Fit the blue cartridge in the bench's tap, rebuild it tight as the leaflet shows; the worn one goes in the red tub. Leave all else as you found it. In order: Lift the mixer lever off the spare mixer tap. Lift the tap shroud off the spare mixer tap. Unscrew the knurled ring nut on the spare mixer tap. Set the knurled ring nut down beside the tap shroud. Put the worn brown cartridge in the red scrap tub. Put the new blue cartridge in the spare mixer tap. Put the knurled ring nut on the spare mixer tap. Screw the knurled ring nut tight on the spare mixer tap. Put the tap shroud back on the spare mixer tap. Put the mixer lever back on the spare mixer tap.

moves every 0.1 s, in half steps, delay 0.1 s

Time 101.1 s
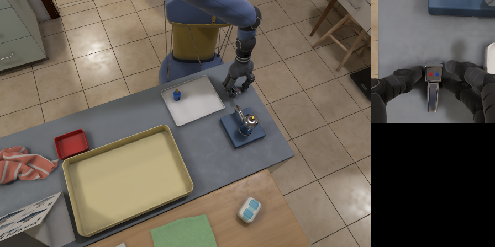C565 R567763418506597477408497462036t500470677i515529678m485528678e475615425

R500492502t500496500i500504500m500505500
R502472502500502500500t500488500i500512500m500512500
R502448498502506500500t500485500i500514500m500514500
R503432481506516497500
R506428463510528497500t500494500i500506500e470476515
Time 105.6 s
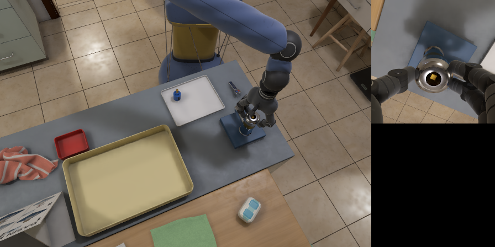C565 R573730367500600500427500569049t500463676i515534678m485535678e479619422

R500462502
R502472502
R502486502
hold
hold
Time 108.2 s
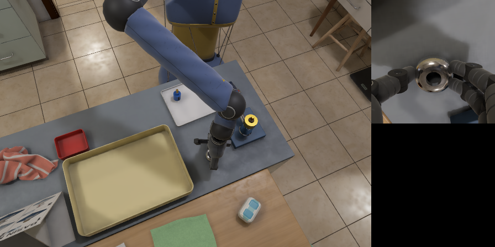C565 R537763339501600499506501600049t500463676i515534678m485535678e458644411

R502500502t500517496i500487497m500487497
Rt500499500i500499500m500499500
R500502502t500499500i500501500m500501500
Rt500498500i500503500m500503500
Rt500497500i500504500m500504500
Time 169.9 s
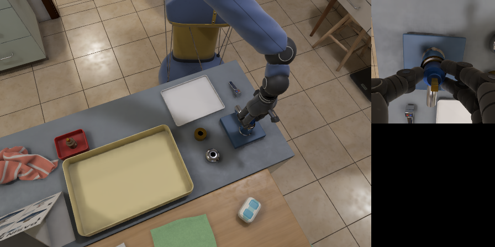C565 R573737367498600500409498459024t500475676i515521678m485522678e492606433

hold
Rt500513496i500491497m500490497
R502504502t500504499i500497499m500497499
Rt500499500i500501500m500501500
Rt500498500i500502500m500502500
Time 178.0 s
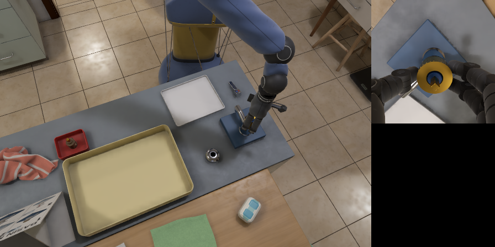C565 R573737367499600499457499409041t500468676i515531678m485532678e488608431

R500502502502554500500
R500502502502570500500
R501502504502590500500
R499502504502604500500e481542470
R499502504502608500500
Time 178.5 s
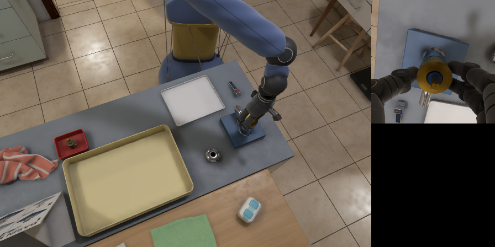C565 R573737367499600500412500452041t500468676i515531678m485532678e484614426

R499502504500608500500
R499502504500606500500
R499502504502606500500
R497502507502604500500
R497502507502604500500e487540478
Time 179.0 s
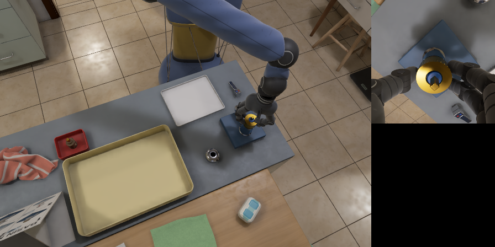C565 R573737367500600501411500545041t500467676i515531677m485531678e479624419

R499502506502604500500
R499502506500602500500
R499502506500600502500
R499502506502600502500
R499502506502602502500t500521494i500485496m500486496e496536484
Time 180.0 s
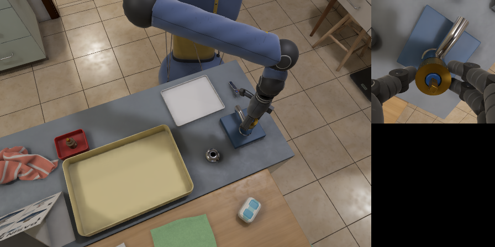C565 R572738367501600500568500574046t500464677i515531677m485533678e473640412

R502496502500588500500t500504499i500498500m500496499e501516494
R500498500500588500500t500508498i500495499m500494499e506502499
R500498502500592500500t500510498i500493499m500492499e506496501
R501498504500596500500t500508499
R500498502502596500500t500506499i500494499e506500499
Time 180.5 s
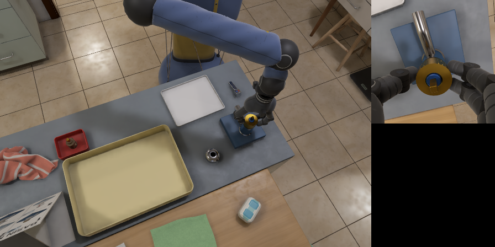C565 R573738367500600499600500499043t500466676i515531678m485533678e473639412

R500498500502592500500t500504499i500496499m500495499e509494503
R500498502500590502500t500502499i500497499m500496499
R500498502500588502500t500501499i500498499m500497499e506504499
R498498500500586500500t500501500i500499500e506494501
R498498502500584500500t500501500i500499500m500499500e507482507
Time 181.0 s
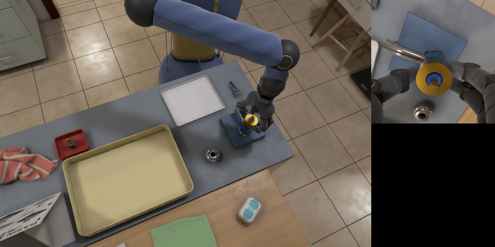C565 R573738367500600500566500425045t500465676i515532678m485534678e474640412

R498498502500574500500t500500501i500499500m500501500
R500498502500542500500t500498500i500501500m500502500
R500498502500504500500t500497500i500502500m500503500
R500496502500458500500t500496500i500503500m500504500
R503496504500422500500t500496500i500506500m500504500
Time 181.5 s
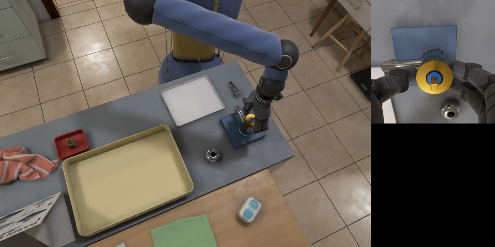C565 R572738367500600500535500406050t500463677i515535678m485536678e473638413

R503498504500404500500t500497500
R502498502498400500500i500503500e514472512
R502496502498400500500
R505496503500398500500t500499500
R502498502500396500500e514472514
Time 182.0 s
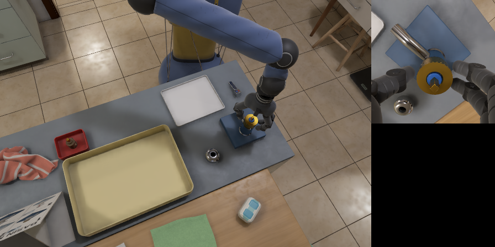C565 R572738367500600500595500468057t500460677i515540678m485539678e475631416

R500496500498396500500
R502496502498396500500e515466518
R503496504500398500500
R502496502500398500500e519468521
R502498502500396500500
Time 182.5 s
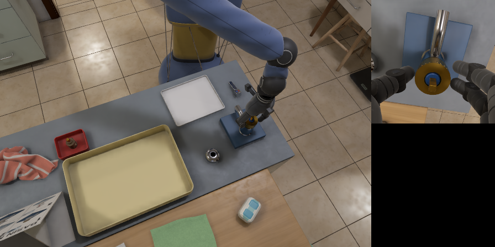C565 R573738367500600500580500559058t500459677i515540678m485539678e479622420

R502496502498396500500
R502496502498396498500e522466523
R502496502500398500500
R503496504500398500500
R502496502498396498500
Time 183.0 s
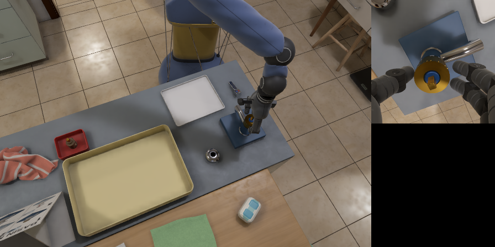C565 R573738367499600501497499600058t500459677i515540678m485539678e485612427

R500496502498396498500e526468526
R500498502498396500500
R502496502498398500500
R502496502500396500500e535474529
R502496502500396500500
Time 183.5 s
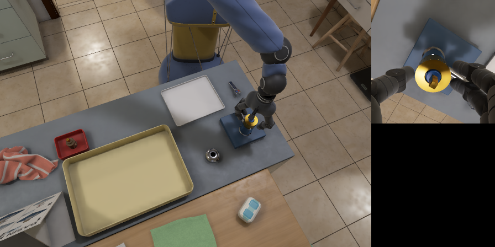C565 R573738367500600500416500554058t500459677i515540678m485539678e492603435

R503496504498398500500
R503498504498396498500
R502498502500400498500
R500496500500402500500
R502496502498404500500e531492520
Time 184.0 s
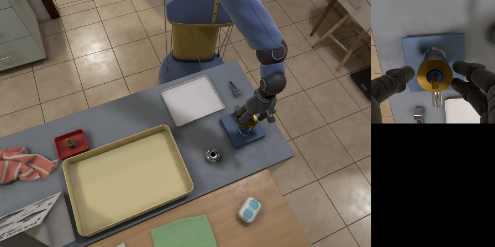C565 R572737367500600500407500463058t500459677i515540678m485539678e501596444

R502496502498406500500e515500506
R500498502500412500500t500501500i500499500m500499500e503506495
R500498502500426500500t500505499i500496499m500496499e501506492
R500498502500444500500t500505500i500495500m500495500e499508492
R500498502500466500500t500505500i500495500m500495500
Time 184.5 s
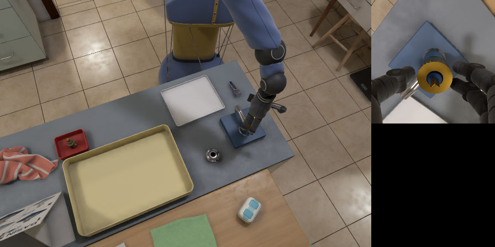C565 R573737367500600500460500408053t500462676i515538678m485537678e505594447

R500498502500486500500t500501500i500499500m500500501e494510489
R502496502500496500500t500510498i500493499m500493499
Rt500519495i500486497m500486497
Rt500520494i500485496m500484496
Rt500513497i500489498m500488498
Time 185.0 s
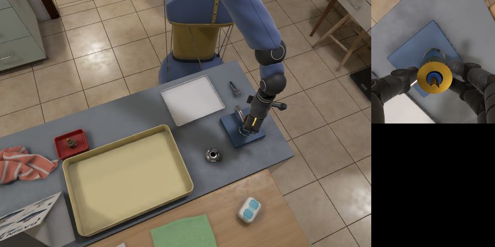C565 R573737367500600501471501404042t500468676i515532678m485533678e504594446

R502498502498508500500t500507499i500495499m500494499e492510487
R502498502500532500500t500504499i500496499m500495499e464526463
R500498502500560500500t500503499i500498499m500497499e443542444
R500500502500588500500t500502500i500498500m500497499
R498498502502606500500t500502500
R501498504502612502500t500503500
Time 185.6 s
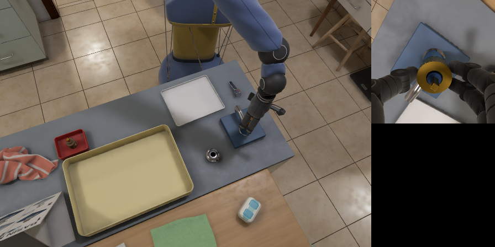C565 R573737367501600500435500424044t500467676i515533678m485533678e494600438

R501500504502610502500t500504499
R500500502500608502500
R500500502500610502500t500503499m500499500
R500500502500612500500
R500500502500610500500e481542468
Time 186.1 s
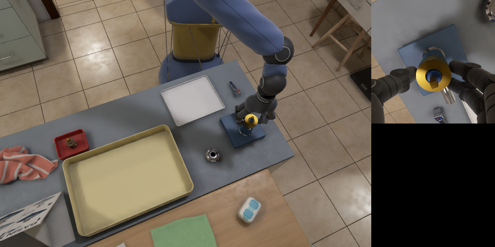C565 R573737367500600500401500516045t500465677i515533678m485532678e485610429

R498500502502610502500t500505499m500498500
R501500504502604502500m500497500
R501500504500596502500t500507499e490538477
R498500502500590502500e498524486
R499500504502590502500t500506499m500499500
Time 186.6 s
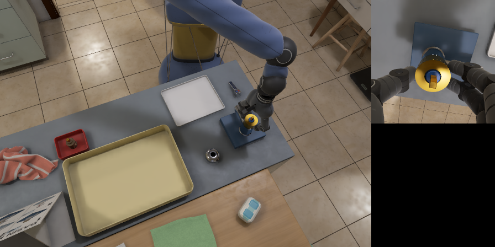C565 R573737367500600500457500590045t500464677i515532678m485531678e479620422

R501500504502596500500t500505499m500500499e493534481
R501502504500602500500t500504499m500501500
R501500506500602502500i500501500
R501500504502602502500i500500499
R503500504502600500500t500505499i500499500m500498500e497534482
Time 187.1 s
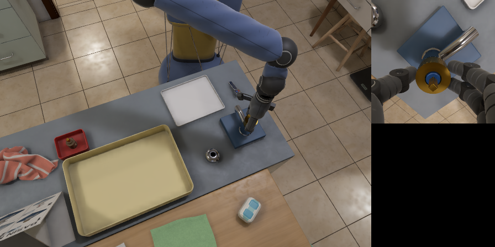C565 R572737367500600500544500590045t500464677i515532678m485533678e476628417

R503500504500600500500t500506499m500497499
R503498504500600502500i500497500m500495499
R503500504500600502500i500498499
R502500502500600500500t500504499m500497499e500534486
R502500502500600500500t500503500i500499500
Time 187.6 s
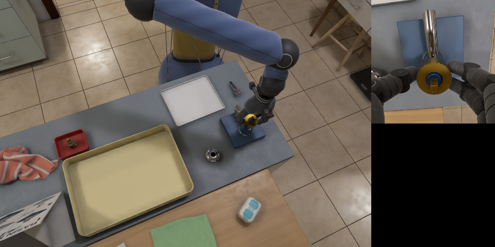C565 R572737367500600500598500518044t500466676i515532678m485534678e474637413

R502498502500598500500t500502499e503518493
R502498502500592500500t500503499m500496499e506496501
R502498502500586500500t500502500m500497500e507492503
R500498502500580500500t500501500i500499500m500499500e504494501
R500498500500566500500t500499500i500501500m500501500
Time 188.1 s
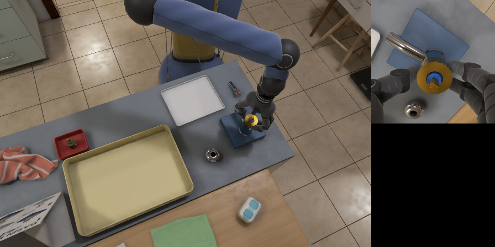C565 R573738367500600500577500436045t500466676i515533678m485534678e474638412

R500498500500530500500t500497500i500502500m500502500
R500500502500490500500t500496500i500503500m500504500
R503496504500446500500t500495500i500504499m500505500
R503496504500416500500i500505499
R502496502500402500500t500497500i500504500m500502500e510476511
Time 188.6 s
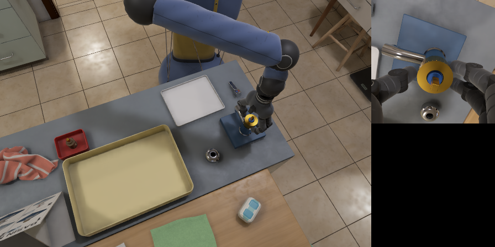C565 R572738367500600500569500427052t500462677i515536678m485537678e474638413

R502498502500402500500i500502500
R502496502498398500500
R503498504498396500500e512472514
R502498502500396500500
R502496502500398500500e515468518
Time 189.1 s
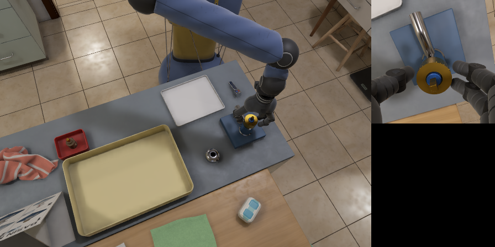C565 R572738367500600500599500512057t500459677i515539678m485539678e476630416

R502496502500396500500
R503496504500396500500
R502498502500396498500e517466520
R502498502498396498500
R502496502498396500500
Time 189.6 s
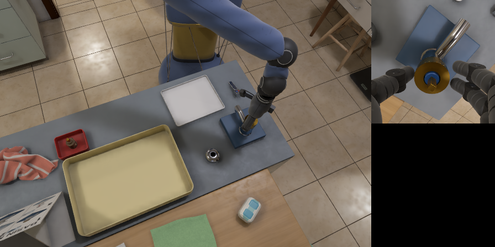C565 R573738367500600501547499588057t500459677i515539678m485539678e480620422

R503496504498396500500
R502496502500396500500e522468525
R500498502500396500500
R502498502498396498500
R502496502498396498500e526468526
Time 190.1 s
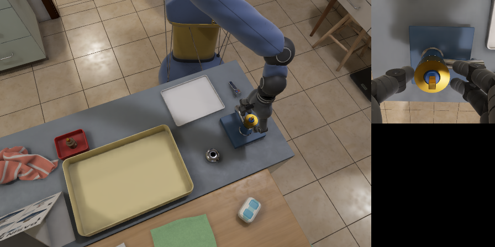C565 R572738367499600501454499589057t500459677i515539678m485539678e486610429

R502496502500398500500
R502496502500396500500
R502498502498396500500
R500496502498396498500
R502496502500396498500e539476530
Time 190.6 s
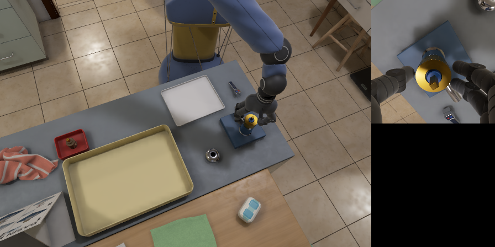C565 R573738367500600500401500513057t500459677i515539678m485539678e494601437

R502498502500398500500
R503498504498398500500
R502498502498396500500
R500496502500398500500e522496513
R502496502500404500500t500502500i500499500m500498500e504504499
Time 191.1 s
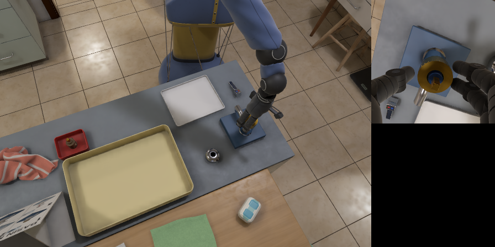C565 R573738367500600500433500426057t500459677i515539678m485539678e505594446

R500498500500418498500e497506494
R500498502500434500500t500501500m500499500e499506494
R501498504500456500500t500505500i500495500m500495500
R503498504500478500500m500495500
R502498502498492500500t500505500m500495500
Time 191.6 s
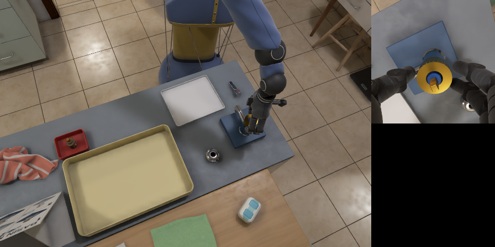C565 R572738367500600501495501400054t500461677i515538678m485537678e505594447

hold
R502498502500500500500t500509498i500494499m500493498
Rt500510497i500493498m500492498
Rt500507498i500495499m500494498
R500496502500520500500t500507499m500493499e474518474
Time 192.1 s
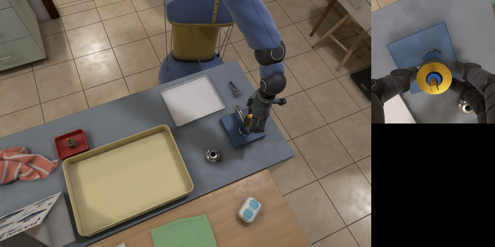C565 R573738367500600500499500400044t500467676i515532677m485533678e506594447

R500496502500546500500e450530453
R500498502500572500500t500506499m500493499e441542444
R500498502500588500500t500505499i500497500m500495499
R498498502502598500500t500503499i500499500m500496499
R498498502502604502500t500502499m500497499
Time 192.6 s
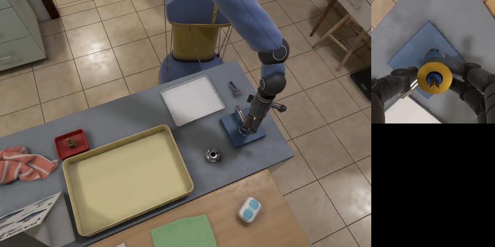C565 R573738367501600500454500411044t500467677i515532678m485533678e494600438

R501498504502606502500m500498500
R500498502500608502500i500499500
R500498502500608500500t500504499i500498500m500497500
R500498502500608500500t500506499i500497500
R500500502500608502500
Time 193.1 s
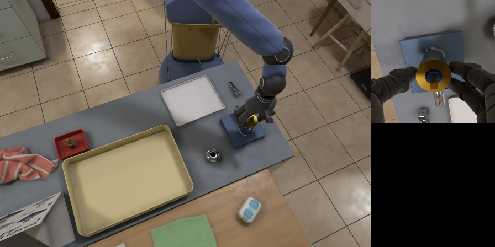C565 R573738367500600500401500490045t500465677i515533678m485532678e485610429

R500498502502606502500
R500500502502608500500t500505499i500499500m500499500e486540472
R500500502500606500500
R499498504500602502500t500504499m500501500e495530481
R499500504502594502500i500500499
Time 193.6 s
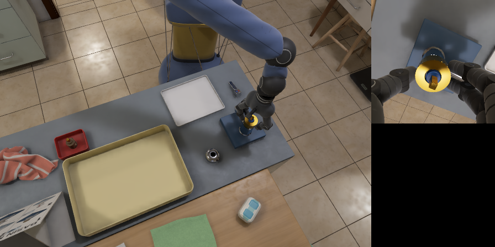C565 R573738367501600500437501578045t500465677i515532678m485532678e479620422

R501500504500590502500t500504500e496530484
R501500504500594500500t500505499m500499499
R501500506500598500500t500507499i500498500m500497499
R501500504502600502500m500496499e497536482
R503500504502602502500t500508498i500497500
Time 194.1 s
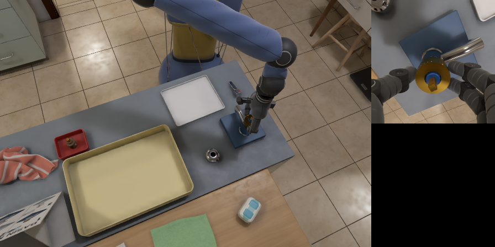C565 R572738367501600500521500598045t500464677i515532677m485532678e475628417

R505500503500602500500t500506499i500499500
R503500504500602500500t500504499i500501500m500498500e498534484
R503500504502600500500t500503499
R503500504502602502500t500502499m500498500
R502500502500598502500
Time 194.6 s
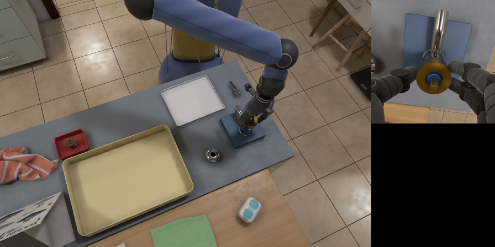C565 R572738367501600500591499540045t500466677i515532678m485533678e474636413

R502500502500592502500i500499500m500497500e503522491
R502498502500590500500t500504500i500497500m500495499e504496501
R503498504500592500500t500505499i500496499m500493498
R501498504500594500500t500504499m500495499e501512496
R500500502500586500500t500501500i500499500m500498500e504502499
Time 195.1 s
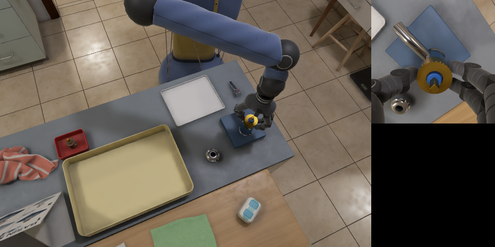C565 R573738367500600500590500456044t500466677i515533678m485533678e474640412

R500498502500572500500t500499500i500501500m500501500
Rt500497500i500503500m500502500
R500500502500500500500t500496500i500504500m500503500
R500498502500454500500t500495500i500504500m500504500
R502496502500418500500t500496500i500504500m500505500
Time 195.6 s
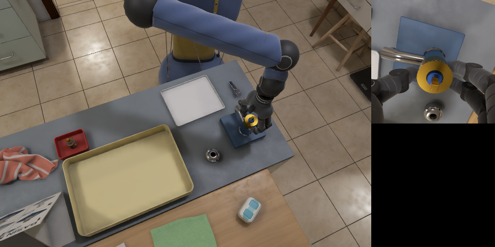C565 R572738367500600500560500420049t500464676i515535678m485535678e473640412

R502496502498404500500t500497500m500503500e510474511
R504496501498400500500
R503496504500400500500
R502498502500400500500e512474512
R502498502500400500500
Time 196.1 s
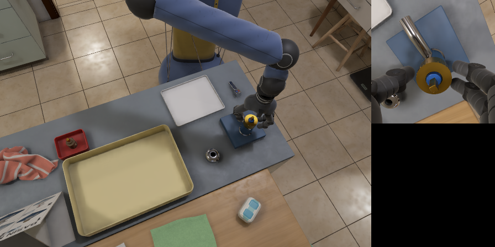C565 R573738367500600500600500491057t500460676i515539678m485539678e475634414

R502496502498398500500
R500496502498398500500e513470516
R500498502500398500500
R503496504500396500500e517468518
R504496501500394498500
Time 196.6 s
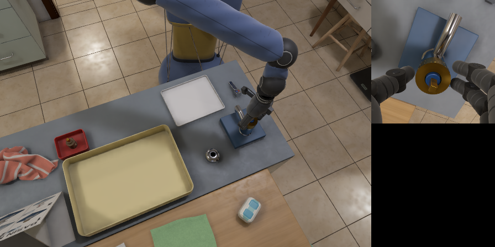C565 R572738367500600500565500576057t500460676i515539678m485539678e478625419

R502496502498394498500e519464521
R502498502498394500500
R503496504498394500500
R502498502500396500500
R500498502500396500500e526468526
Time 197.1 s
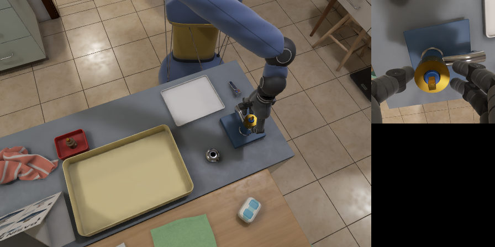C565 R573738367500600500473500596057t500460676i515539678m485539678e483614425

R502496502500396498500
R503496504498394498500
R502498502498396500500
R502496502498396500500e537470531
R504496501500396500500
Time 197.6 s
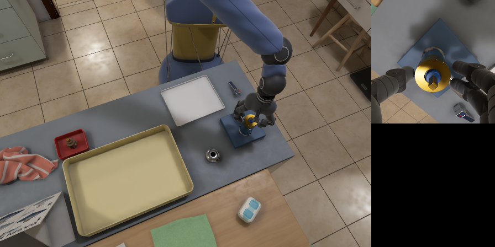C565 R572738367500600500405500532057t500460676i515539678m485539678e490605433

R502496502500394500500
R502498502500396498500
R500498502500394498500
R500496502498394500500
R502498502498396500500
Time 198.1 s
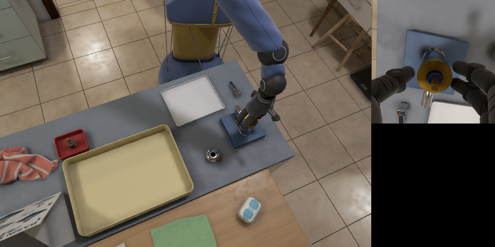C565 R573738367500600501421500439057t500460676i515539678m485539678e500597442

R503496504500402500500e526492514
R500498502500410500500t500501500i500499500m500498500e508500501
R500498500500426498500t500505499i500496499m500496499e499504496
R500498502500446500500t500505500i500495500m500494500e499506494
R500496502498468500500m500495500
